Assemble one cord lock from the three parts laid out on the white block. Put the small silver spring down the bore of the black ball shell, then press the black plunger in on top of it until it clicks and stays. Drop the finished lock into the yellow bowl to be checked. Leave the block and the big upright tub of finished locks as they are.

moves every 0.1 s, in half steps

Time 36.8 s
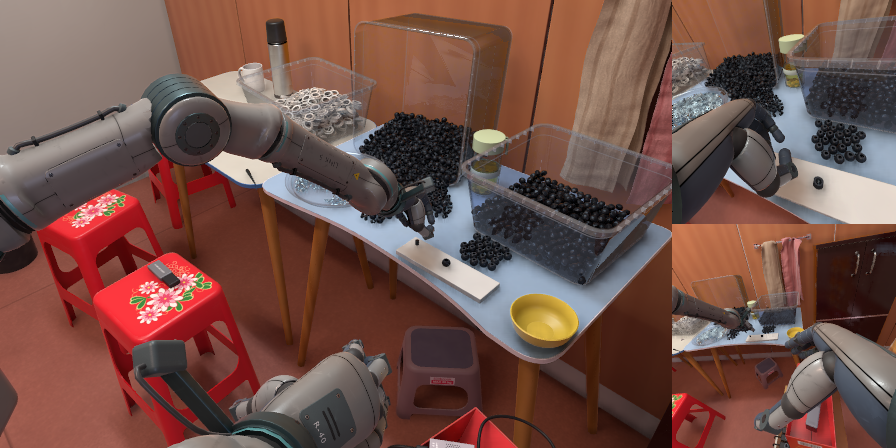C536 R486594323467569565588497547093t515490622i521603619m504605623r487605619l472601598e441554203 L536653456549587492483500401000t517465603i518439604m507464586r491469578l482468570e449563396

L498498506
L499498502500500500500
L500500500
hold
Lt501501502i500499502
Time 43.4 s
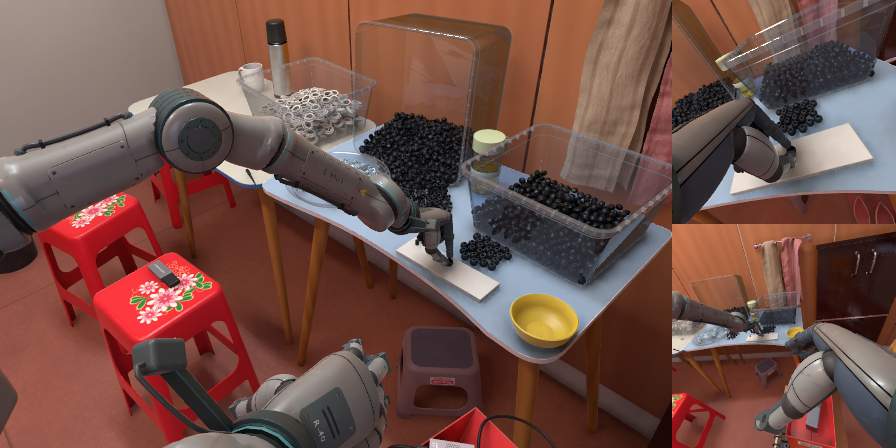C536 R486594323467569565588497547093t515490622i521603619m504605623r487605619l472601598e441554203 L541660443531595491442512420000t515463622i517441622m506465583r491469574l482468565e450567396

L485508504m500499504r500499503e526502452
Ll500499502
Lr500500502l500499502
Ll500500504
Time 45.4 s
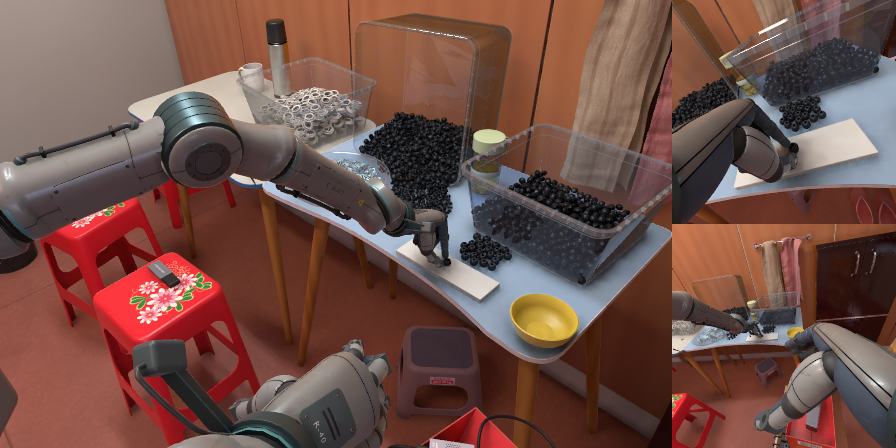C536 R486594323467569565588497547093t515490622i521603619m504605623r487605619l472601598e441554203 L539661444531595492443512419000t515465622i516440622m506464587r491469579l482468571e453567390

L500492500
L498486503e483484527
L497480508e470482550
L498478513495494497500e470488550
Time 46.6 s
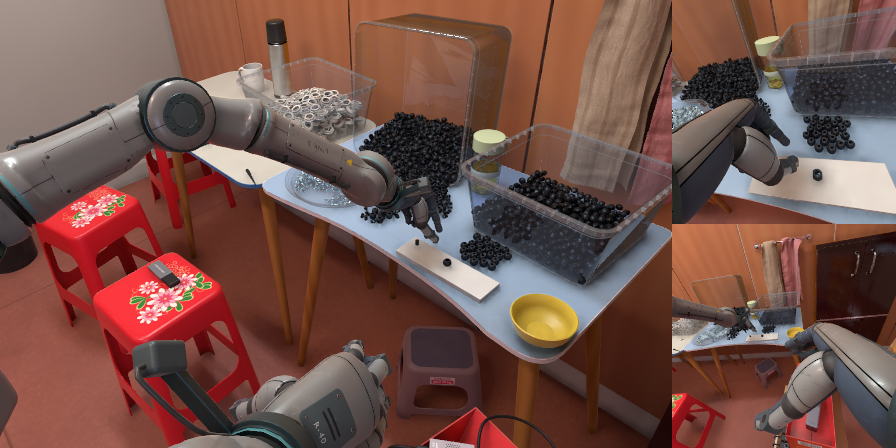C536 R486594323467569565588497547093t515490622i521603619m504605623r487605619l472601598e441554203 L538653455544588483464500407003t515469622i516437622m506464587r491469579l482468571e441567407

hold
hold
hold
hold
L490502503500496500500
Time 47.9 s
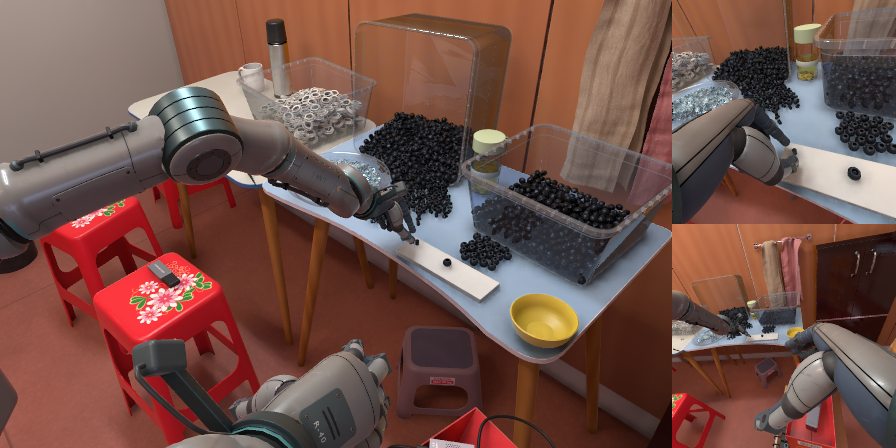C536 R486594323467569565588497547093t515490622i521603619m504605623r487605619l472601598e441554203 L526658460550586491483500402003t515469622i516437622m506464587r491469579l482468571e454566387

hold
hold
hold
L506506502
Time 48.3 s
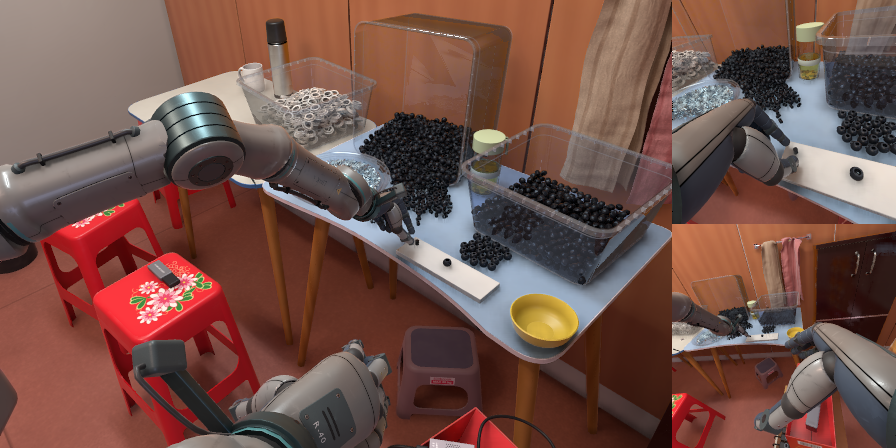C536 R486594323467569565588497547093t515490622i521603619m504605623r487605619l472601598e441554203 L526659460550586492483500401003t515469622i516437622m506464587r491469579l482468571e454566387

L514510505
L515516506
L511518505
L507516505
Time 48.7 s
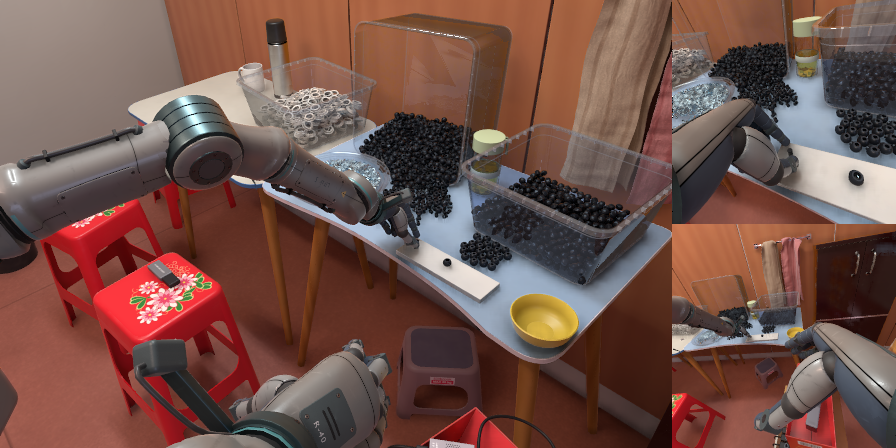C536 R486594323467569565588497547093t515490622i521603619m504605623r487605619l472601598e441554203 L529662461550586492483500401003t515469622i516437622m506464587r491469579l482468571e452569392

L503512502
hold
hold
hold
Lt499494500i500505499
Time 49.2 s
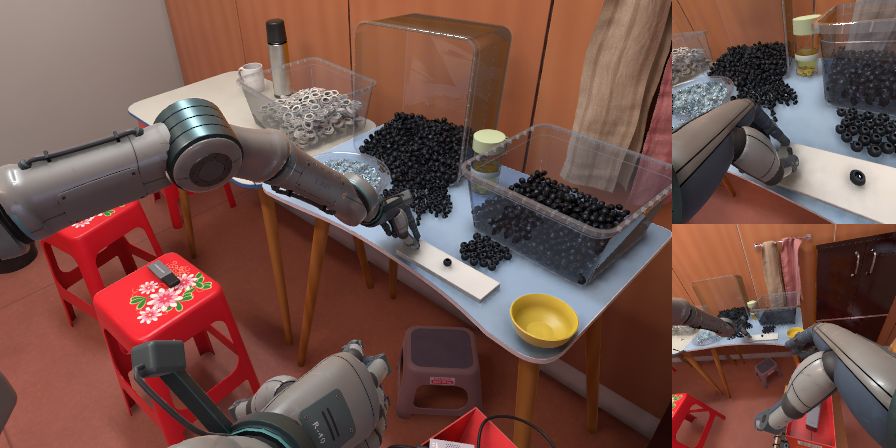C536 R486594323467569565588497547093t515490622i521603619m504605623r487605619l472601598e441554203 L529663462550586492483500401002t516468622i516437622m506464587r491469579l482468571e452571393

hold
hold
Lt499497499r500500499l501500500
Lt499496498i500503499m500501497r500501496l501500497
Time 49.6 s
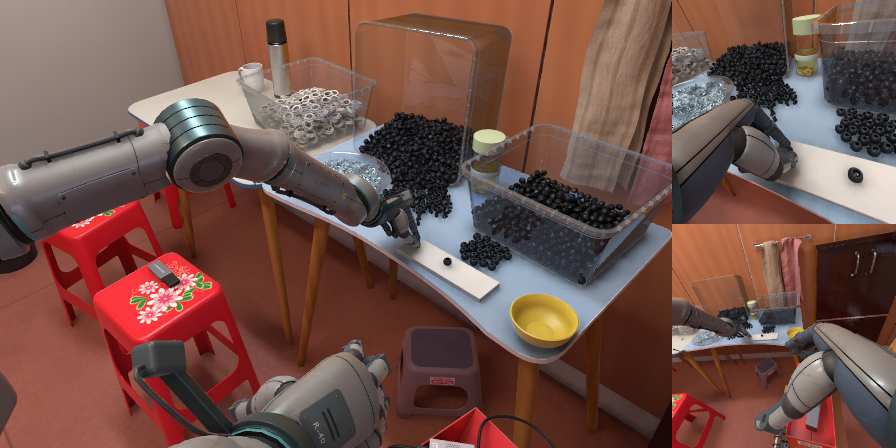C536 R486594323467569565588497547093t515490622i521603619m504605623r487605619l472601598e441554203 L529663462550586492483500401000t516463622i516441622m506464587r491469578l482468570e452571393

Lm500502496l501501496
Lm500502496r500501496
L500502500m500502496r500501496l501501497
Lm500501496r500501496
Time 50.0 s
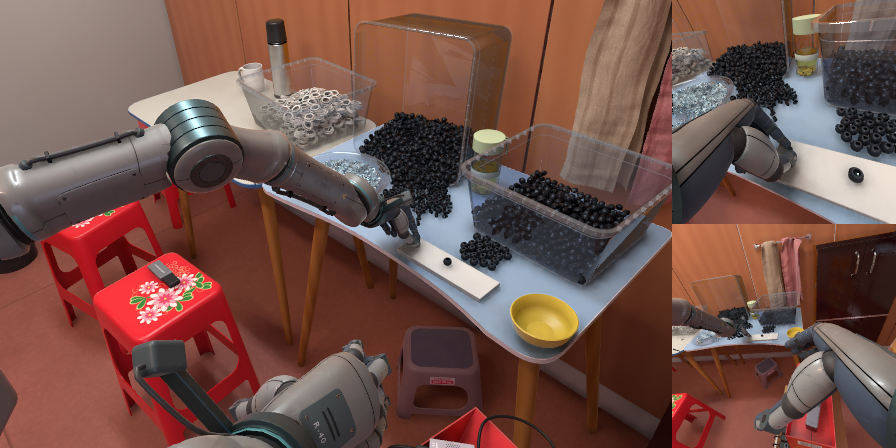C536 R486594323467569565588497547093t515490622i521603619m504605623r487605619l472601598e441554203 L529663462550586492483500401000t516462621i516442621m506466582r491470574l482469565e452571393

Lr500501496l501500498
Lm500500498
L500500500
L502488497
L505474489
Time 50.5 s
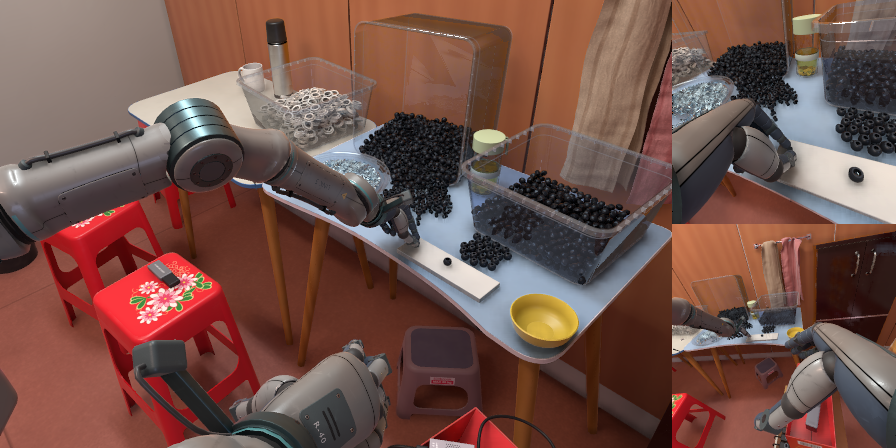C536 R486594323467569565588497547093t515490622i521603619m504605623r487605619l472601598e441554203 L529662461550586492483500401000t515461621i516442621m506466579r492471572l483469564e452570393

L512470476
L517476463499500502500
L521486456t501499500m500500499r500500498
L522496455
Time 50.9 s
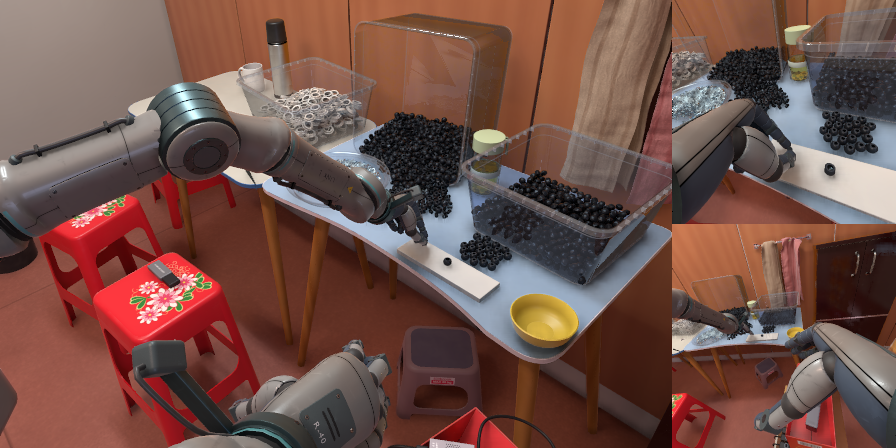C536 R486594323467569565588497547093t515490622i521603619m504605623r487605619l472601598e441554203 L533657454549587491483500401000t515461621i516442621m506466579r492471572l483469564e453564389

L520504458
L518506464
L512508472t501497499
L507508483
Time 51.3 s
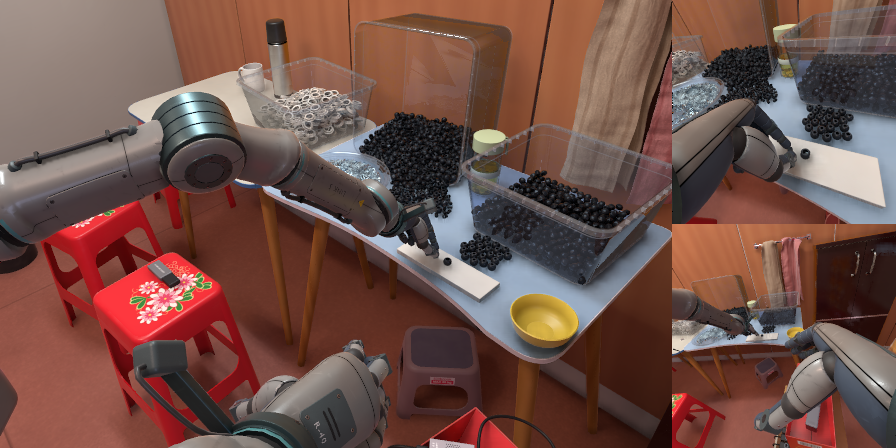C536 R486594323467569565588497547093t515490622i521603619m504605623r487605619l472601598e441554203 L536658446549587491483500401000t516462621i516442621m506466578r492471571l483469563e456565382

L504504491
hold
hold
hold
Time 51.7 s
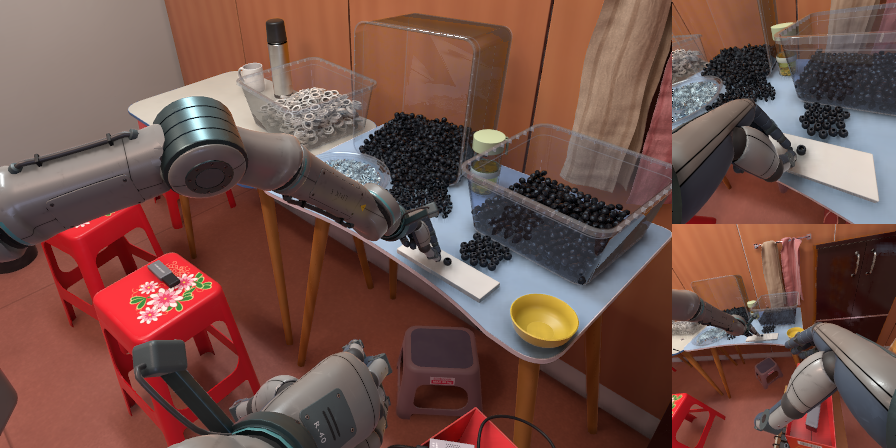C536 R486594323467569565588497547093t515490622i521603619m504605623r487605619l472601598e441554203 L537659445549587491483500401000t516462621i516442621m506466578r492471571l483469563e456565381

L507500500
L514498500
L517500500
L517500500
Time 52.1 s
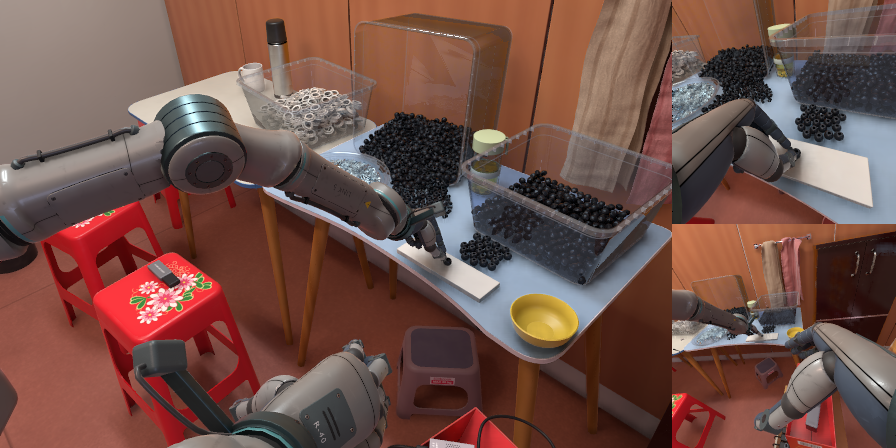C536 R486594323467569565588497547093t515490622i521603619m504605623r487605619l472601598e441554203 L540659445549587491483500401000t516462621i516442621m506466578r492471571l483469563e455566385

L513502499
L507502500
hold
hold
hold
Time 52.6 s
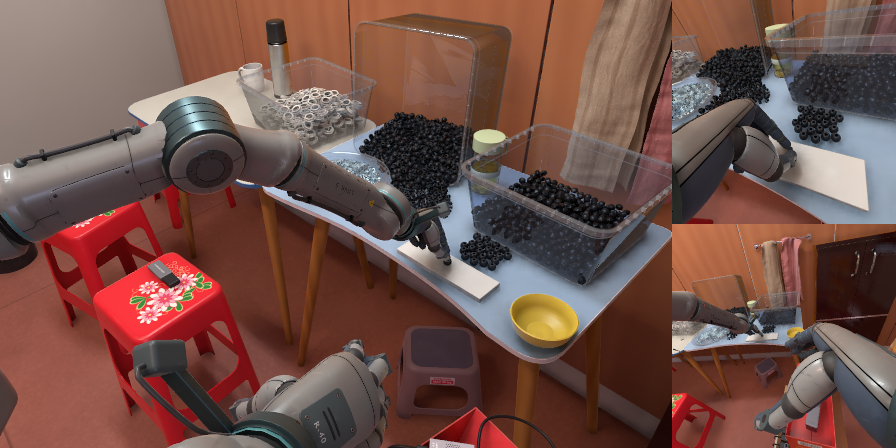C536 R486594323467569565588497547093t515490622i521603619m504605623r487605619l472601598e441554203 L541659445549587491483500401000t516462621i516442621m506466578r492471571l483469563e455568387

L501502498t501498500
L501504498
L501504498
hold
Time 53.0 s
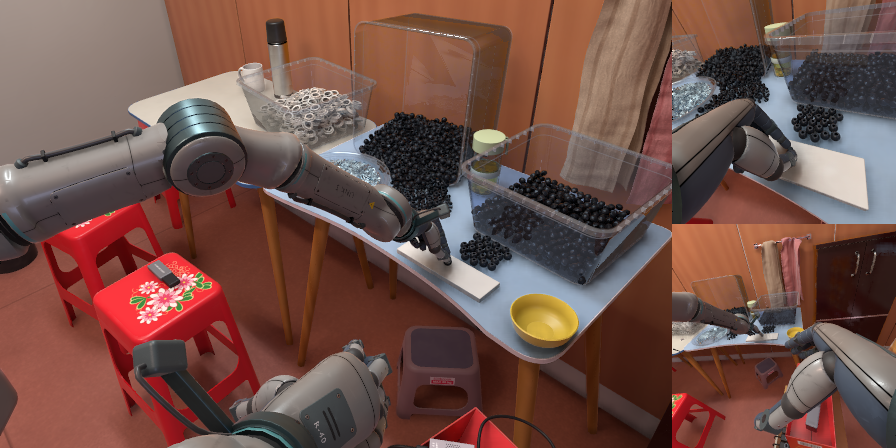C536 R486594323467569565588497547093t515490622i521603619m504605623r487605619l472601598e441554203 L541660445549587491483500401000t517462622i516442621m506466578r492471571l483469563e455568387

hold
hold
hold
L500502500
Lt500498499
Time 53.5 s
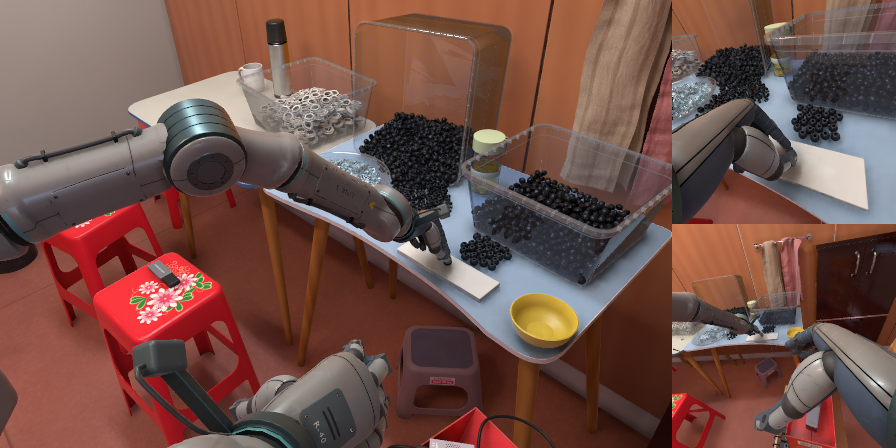C536 R486594323467569565588497547093t515490622i521603619m504605623r487605619l472601598e441554203 L541660445549587491483500401000t517462622i516442621m506466578r492471571l483469563e455568386

L500502500
L500502500
L500504500
hold
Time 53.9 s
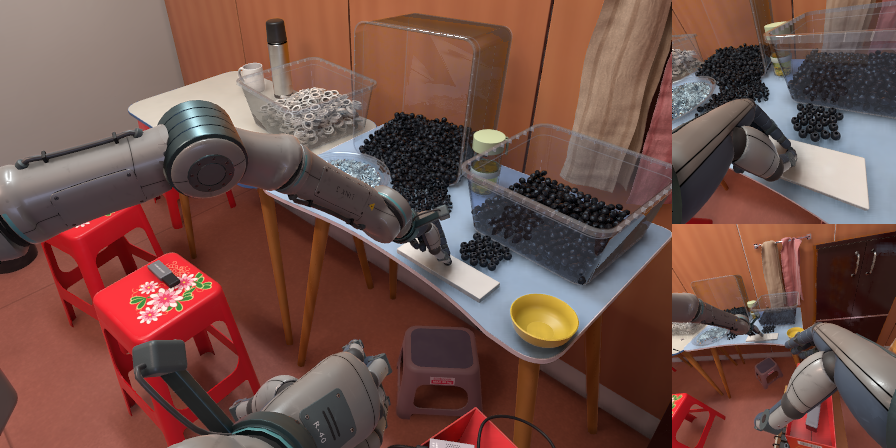C536 R486594323467569565588497547093t515490622i521603619m504605623r487605619l472601598e441554203 L541660445549587491483500401000t517462622i516442621m506466578r492471571l483469563e455569386

L500502500
L500502500
hold
hold
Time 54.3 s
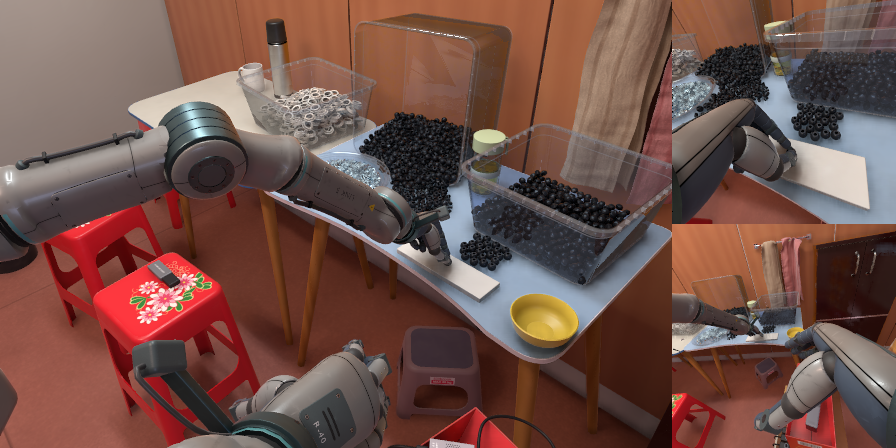C536 R486594323467569565588497547093t515490622i521603619m504605623r487605619l472601598e441554203 L541661445549587491483500401000t517462621i516442621m506466578r492471571l483469563e455569386

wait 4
Lt500499500i500501500r500500499
Lt500501500i500501500r500500501
Lt500502500i500498500r499500500
Lt500503500i500497500r500500499
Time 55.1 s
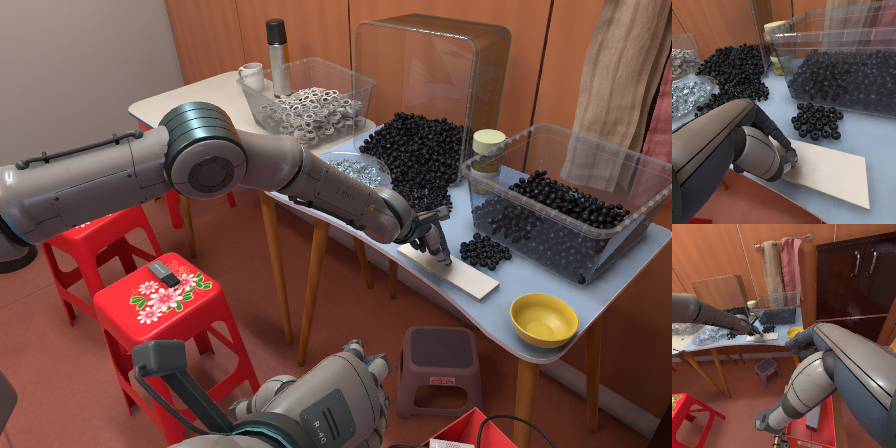C536 R486594323467569565588497547093t515490622i521603619m504605623r487605619l472601598e441554203 L541661445549587491483500401000t517463622i516441621m506466578r492471572l483469564e455569386

Lt500502500r500500499
Lt500507500i500497501m500499503r500500501l500500502
Lt499506500i499497501r500499503
Lt499505500i499497501m500499503l499499504
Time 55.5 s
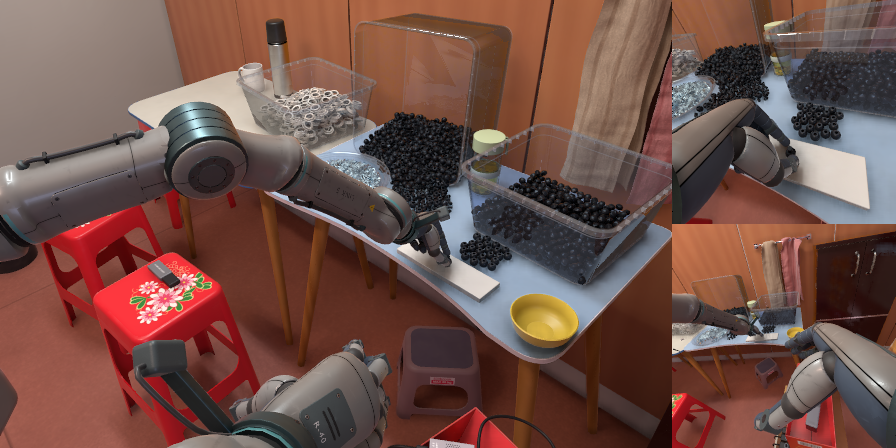C536 R486594323467569565588497547093t515490622i521603619m504605623r487605619l472601598e441554203 L541661445549587491483500401003t516469622i516437622m506465581r492470574l482469565e455569386

Lt499503500i499497500m500499506r500499503l500498504
Lm500499505r500499503l500499502
Li500498500m500499504l500499502
L500494500l500500502
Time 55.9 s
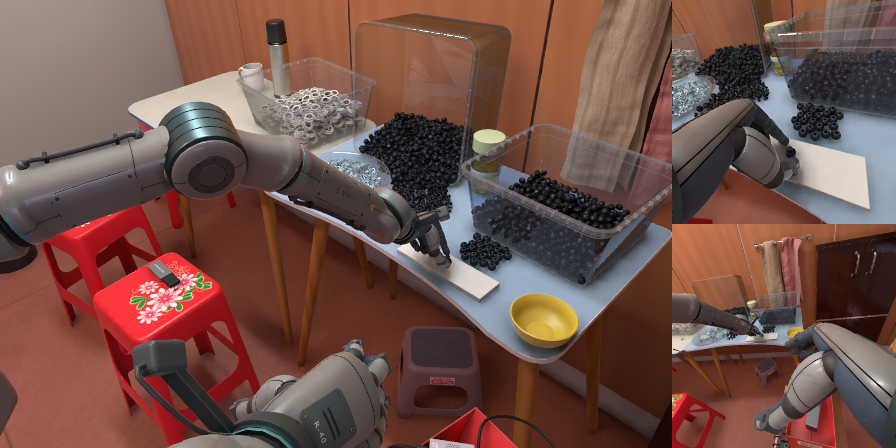C536 R486594323467569565588497547093t515490622i521603619m504605623r487605619l472601598e441554203 L541661445549587491483500401007t515471622i515434623m506464586r492469577l482468568e455569386

L500486500502502501500l500500503e494486508
L499482502506504502500l500500501
L499484502512510504500l500500501
L500490500520514507500
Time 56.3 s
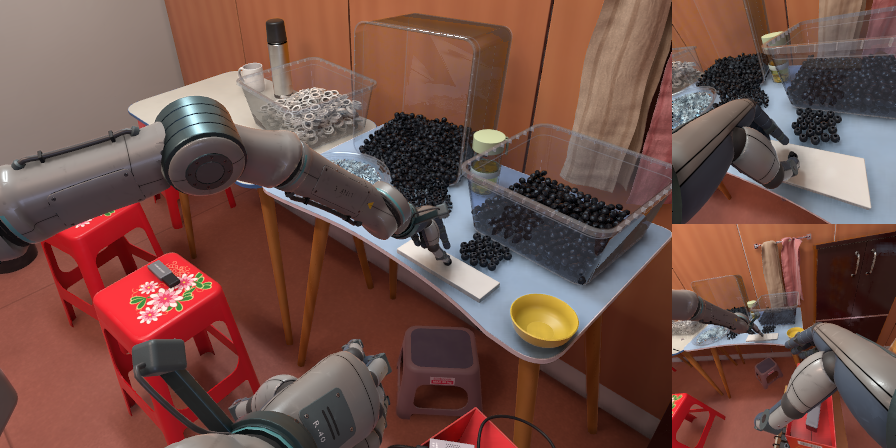C536 R486594323467569565588497547093t515490622i521603619m504605623r487605619l472601598e441554203 L541657445547588495478506403007t515471622i515434623m506464586r492469578l482468570e455567385

L500492500523518509500
L499492502526520508500
L499492502526520508500
L502490497527520507500
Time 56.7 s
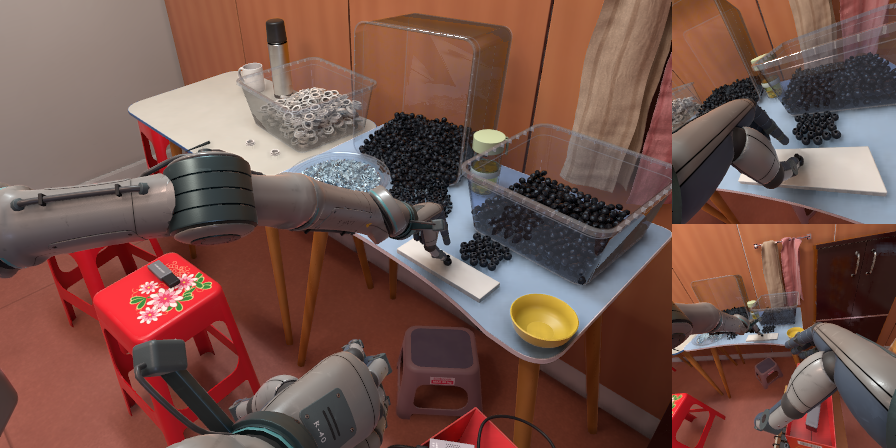C536 R486594323467569565588497547093t515490622i521603619m504605623r487605619l472601598e441554203 L541656446541591505463522410007t515471622i515434623m506464586r492469578l482468570e460574368

L500490500527518507500
L500490500527520507500
L498490503526520508500
L497492500524518507500
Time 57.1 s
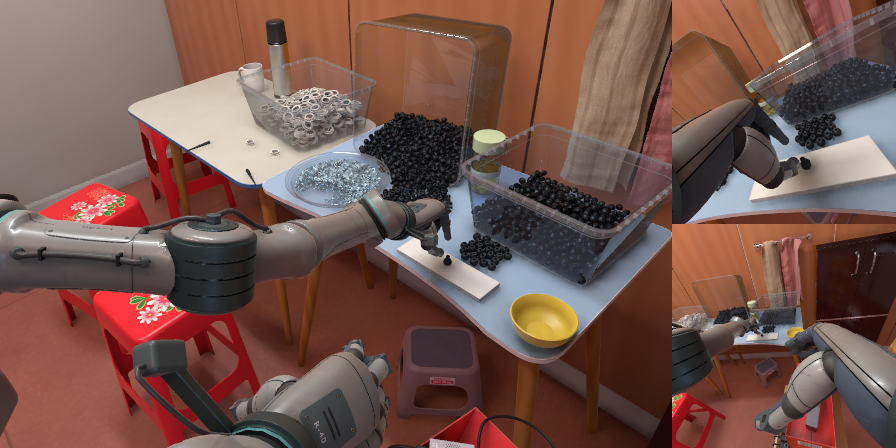C536 R486594323467569565588497547093t515490622i521603619m504605623r487605619l472601598e441554203 L540654446537591518448536422007t515471622i515434623m506464586r492469578l482468570e460588357

L496494502521514505500
L498498503514510505500
L499498502506504502500
L499500502
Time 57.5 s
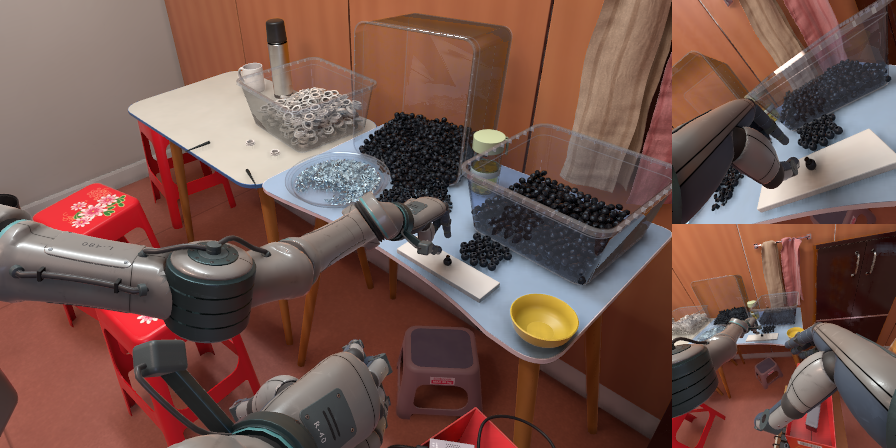C536 R486594323467569565588497547093t515490622i521603619m504605623r487605619l472601598e441554203 L540653446536591523443541429007t515471622i515434623m506464586r492469578l482468570e459594354

hold
hold
Lt504498501i499495500m500499502
Lt527486498i500474499m499494514r499497505l500499502
Lt545468487i503448488m497452536r496477531l497494514
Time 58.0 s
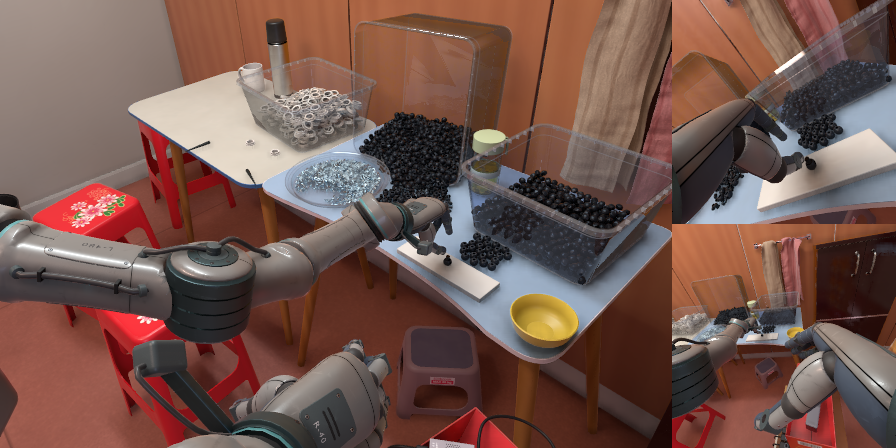C536 R486594323467569565588497547093t515490622i521603619m504605623r487605619l472601598e441554203 L539653447536590523443541429010t532465622i515418623m506460596r491467581l481467572e459594354

Lt545451471i509438474m497414527r490431538l486463532
Lt521444459i509455474m497404499r492404514l480427519
Lt495452461i508478483m501434480r495416486l482422494
Lt491474478m502468479l487449481
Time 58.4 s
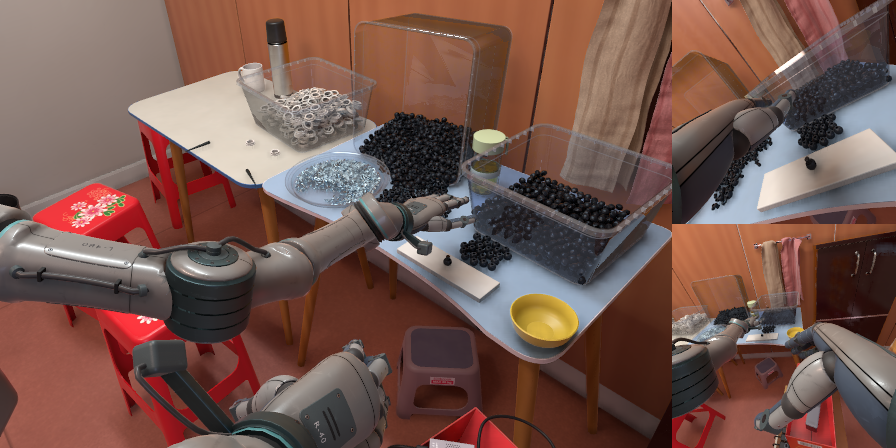C536 R486594323467569565588497547093t515490622i521603619m504605623r487605619l472601598e441554203 L539653447536590523443541429026t564403578i525364597m503359606r482369603l461391592e459594354

Lt495492493i501502501m502490491l495480485
Lt499508506i495522517m500514510r500503503l498497497
Lt492522513i492552526m499561522r502538521l501516512
Lt481534512i493574519m500592503r506585511l510554518
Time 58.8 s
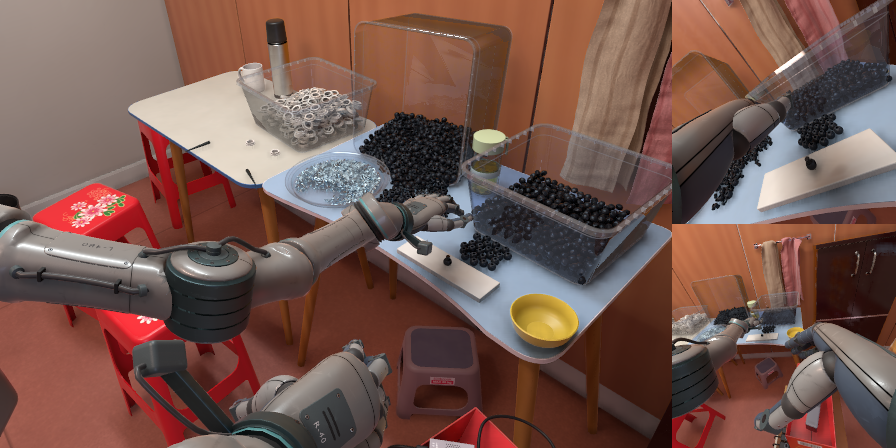C536 R486594323467569565588497547093t515490622i521603619m504605623r487605619l472601598e441554203 L539653447536590523443541429002t555413586i519398619m503392622r484384612l459391592e459594354

Lt469542501i498565505m502586477r508593483l518573500
Lt471533494i500539497r506566462l519566475
Lt480523493
Lt492509496i500503499m501506492l508510485
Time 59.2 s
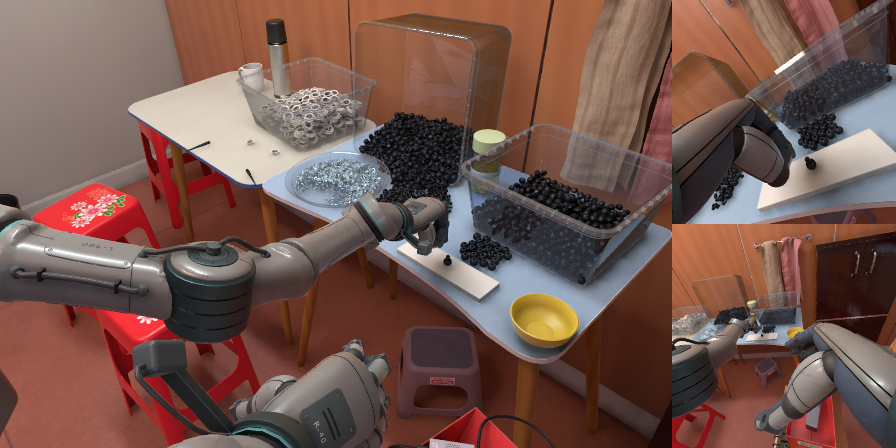C536 R486594323467569565588497547093t515490622i521603619m504605623r487605619l472601598e441554203 L539653447536590523443541429000t524453583i517448620m506461594r491467582l480466575e459594354

Lt497503498i501504499m501504493r500501497l502502495
L500504500t499501499m500502494r500501497l501501497
L500514500t499501499m500501496l501501498
L500520500t499501498i500501500l500501498
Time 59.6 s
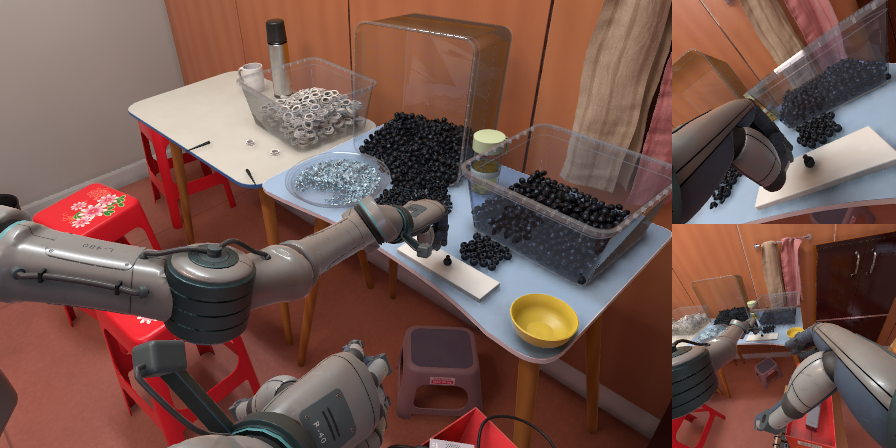C536 R486594323467569565588497547093t515490622i521603619m504605623r487605619l472601598e441554203 L539655446536591523443541429000t522455582i518450619m506463587r491468578l480468572e459595354

L500520500t499500498
L499514502
L499508502t499500499
hold
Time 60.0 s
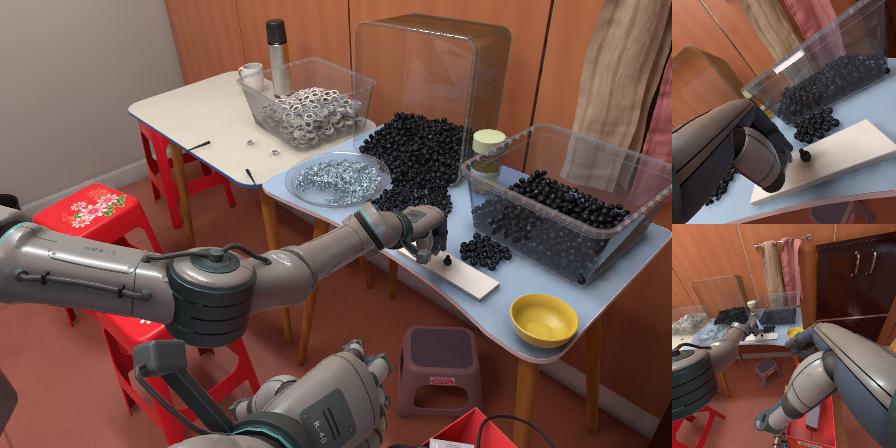C536 R486594323467569565588497547093t515490622i521603619m504605623r487605619l472601598e441554203 L539658447536590523443541429000t522455580i518450619m506463587r491469578l480468571e458597355

hold
L506500495
L511500491
L510500493
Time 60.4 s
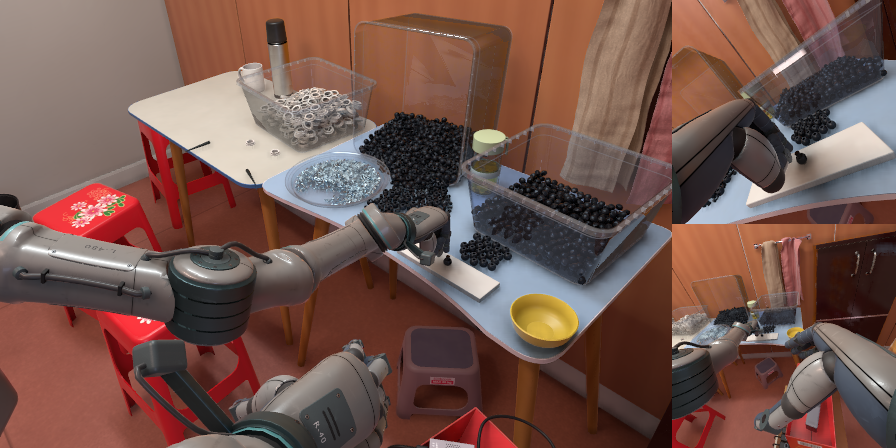C536 R486594323467569565588497547093t515490622i521603619m504605623r487605619l472601598e441554203 L541658445536590523443541429000t522455580i518450619m506463587r491469578l480468571e458597355

L506502495
L505506496
L502508497
L501510498
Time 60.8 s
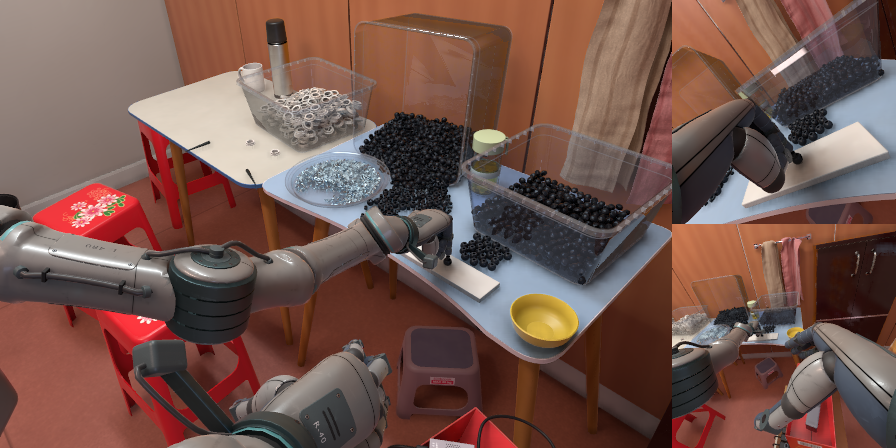C536 R486594323467569565588497547093t515490622i521603619m504605623r487605619l472601598e441554203 L542659445536590523443541429000t522455580i518450619m506463587r491469578l480468571e458597355

L500512500e494516501
L499510502
L500508500
L500510500
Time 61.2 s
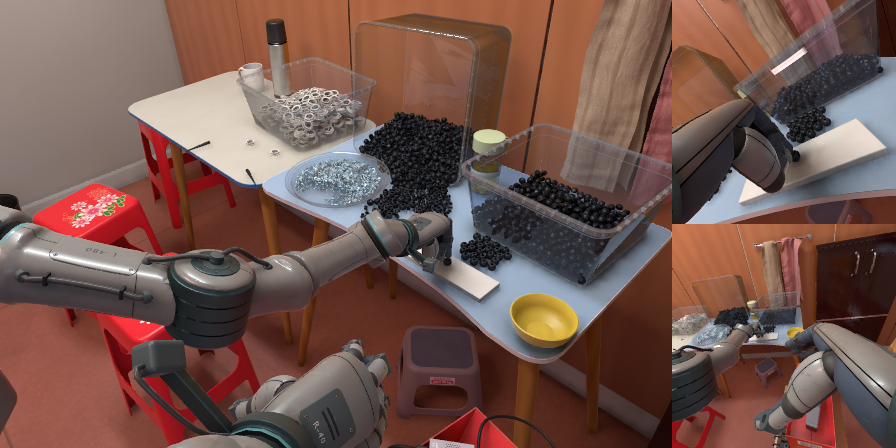C536 R486594323467569565588497547093t515490622i521603619m504605623r487605619l472601598e441554203 L542661445536590523443541429000t522455580i518450619m506463587r491469578l480468571e458599356

L500510500
L500508500
hold
hold
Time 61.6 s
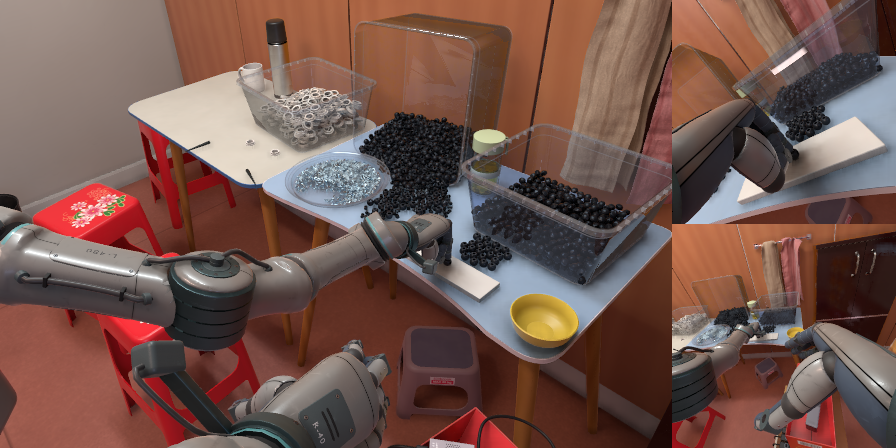C536 R486594323467569565588497547093t515490622i521603619m504605623r487605619l472601598e441554203 L542661445536590523443541429000t522455580i518450619m506463587r491469578l480468571e458599356

hold
hold
Li500501500
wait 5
Li500501499
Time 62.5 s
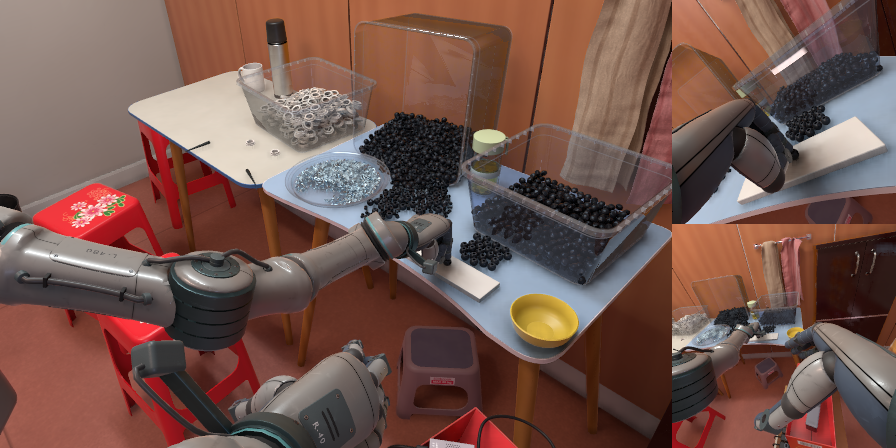C536 R486594323467569565588497547093t515490622i521603619m504605623r487605619l472601598e441554203 L542661445536590523443541429000t522455580i518450619m506463587r491469578l480468571e458599356

hold
Li500502499
hold
Li500501500
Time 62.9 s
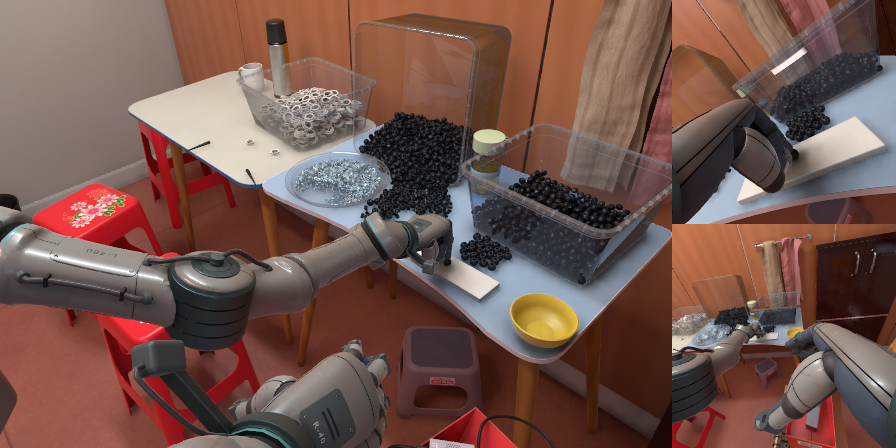C536 R486594323467569565588497547093t515490622i521603619m504605623r487605619l472601598e441554203 L542661445536590523443541429000t522455580i518451619m506463587r491469578l480468571e458599356

L500506500i500501500
L500508500i500502499
L500512500i500503499
L499512502i500503499
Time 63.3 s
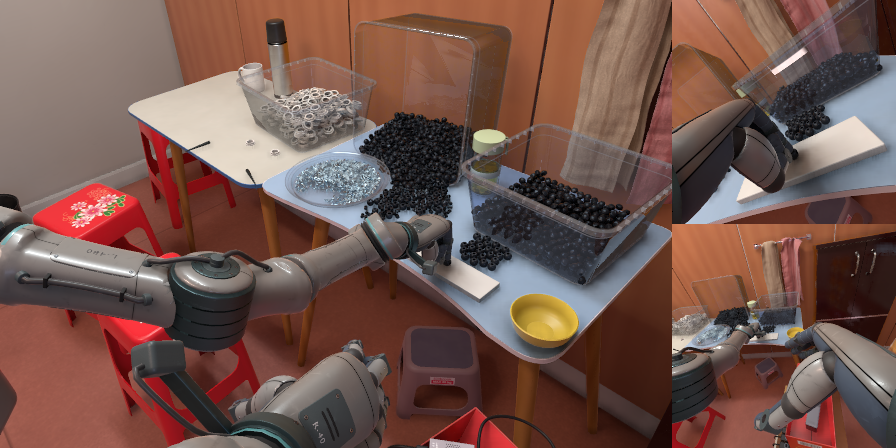C536 R486594323467569565588497547093t515490622i521603619m504605623r487605619l472601598e441554203 L542662445536590523443541429000t522455580i518451619m506463587r491469578l480468571e457600356

L499514502i500502499
hold
L500514500i500501499
hold
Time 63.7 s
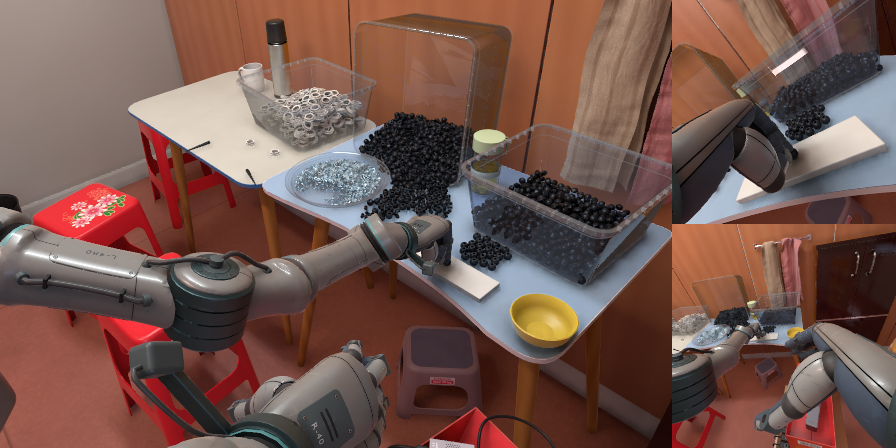C536 R486594323467569565588497547093t515490622i521603619m504605623r487605619l472601598e441554203 L542662445536590523443541429000t522455580i518450619m506463587r491469578l480468571e457600356

Li500502500
Li500501500
Li500503499
hold
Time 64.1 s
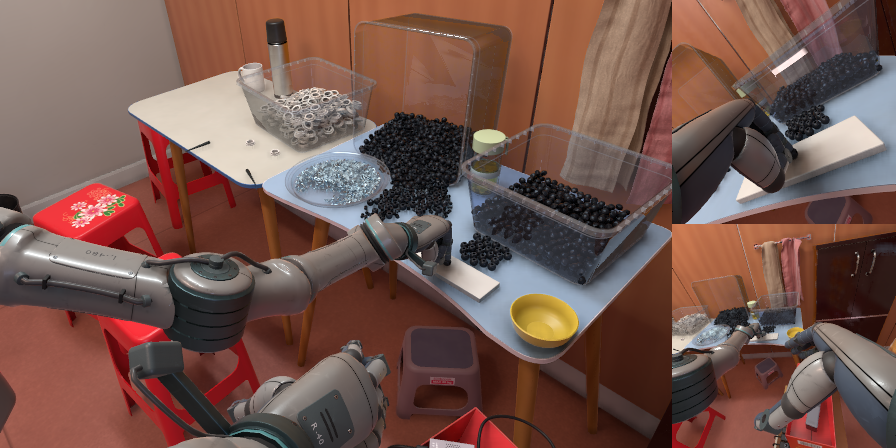C536 R486594323467569565588497547093t515490622i521603619m504605623r487605619l472601598e441554203 L542662445536590523443541429000t522455580i518450619m506463587r491469578l480468571e457600356

Li500502499
Li500503499
hold
Li500504498
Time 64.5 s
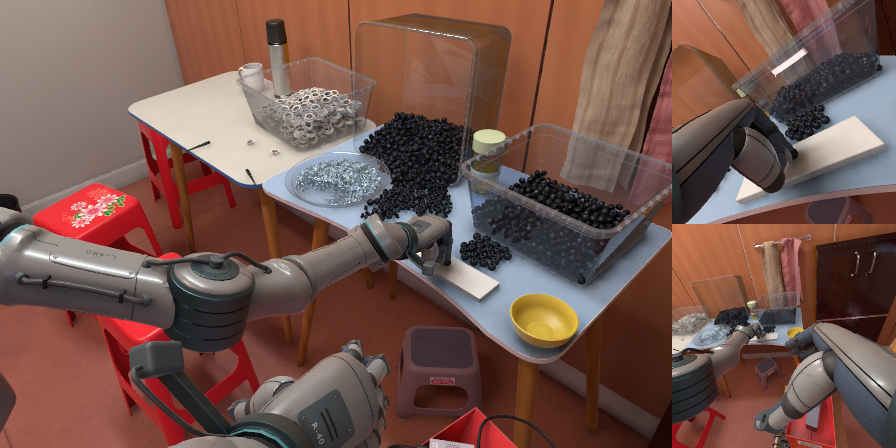C536 R486594323467569565588497547093t515490622i521603619m504605623r487605619l472601598e441554203 L542662445536590524443541429000t522455580i518451619m506463587r491469578l480468571e457600356

Li501505498
Li501506498
L500512500i501504498
L500508500i501506497
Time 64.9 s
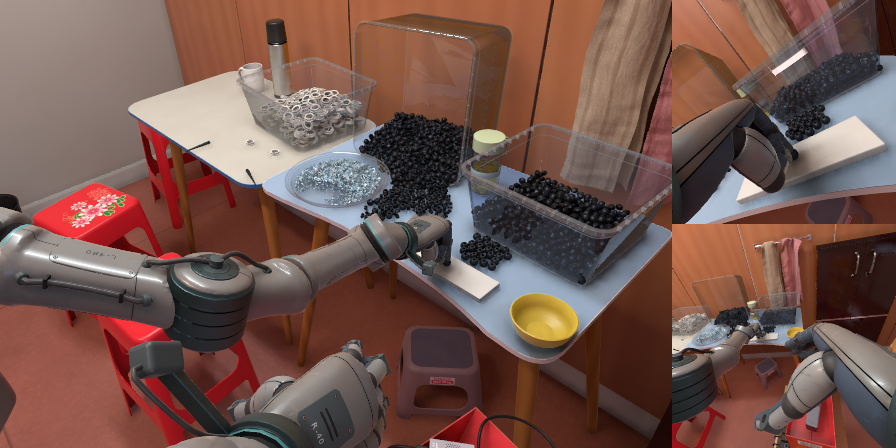C536 R486594323467569565588497547093t515490622i521603619m504605623r487605619l472601598e441554203 L542662445536590524443541429000t522455580i518452619m506463587r491469578l480468571e457600356

L500506500
L500502500i501504498
L500498500i500503499
L503492500i500503499
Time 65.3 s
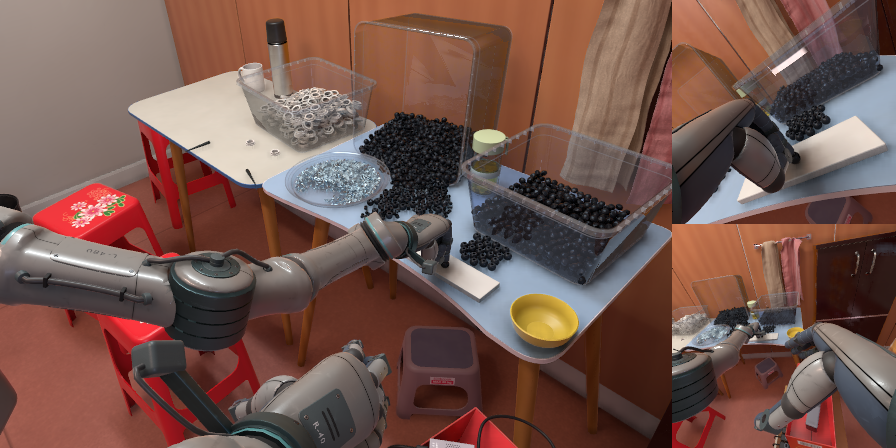C536 R486594323467569565588497547093t515490622i521603619m504605623r487605619l472601598e441554203 L541661445536590523443541429000t522455580i519457616m506463587r491469578l480468571e458599356

L502488501496500499500i501503499
L499486502491498499500i500501500
L497482505487496498500i499496502
L495484507475496497500i499495502
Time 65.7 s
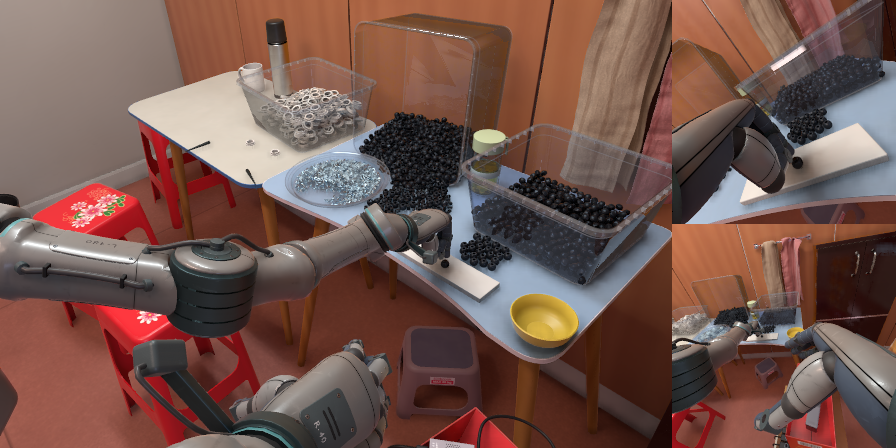C536 R486594323467569565588497547093t515490622i521603619m504605623r487605619l472601598e441554203 L541658445537591518444537426000t521456580i519456617m506464587r491469578l480468571e459594357

L495486507468494497500i499496501e510444534
L495486504463492496500i499496502
L494488505463492496500i500499501
L491486509463494496500
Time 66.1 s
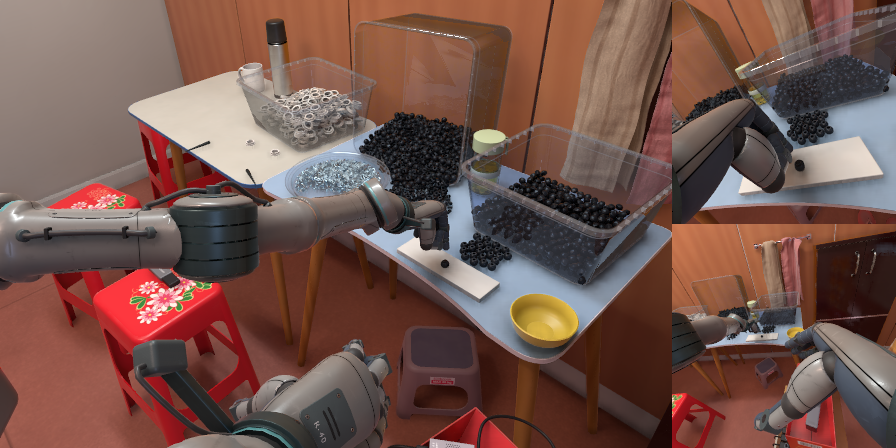C536 R486594323467569565588497547093t515490622i521603619m504605623r487605619l472601598e441554203 L541655445539592496449518416000t522455580i518451619m506464587r491469578l480468571e461582365

L490488507467494499500i500499500
L490490507472494498500
L493492507481496499500
L498496503491498499500
